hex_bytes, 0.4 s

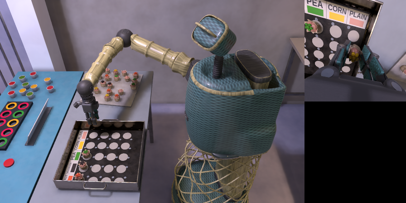R -402 1134 1178, 0 100 0, 11 0 99, 36. Base. Camera 1261, -3 65 76, 100 5 0

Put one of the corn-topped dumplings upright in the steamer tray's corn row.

89E4219ED802803764AEA800800800
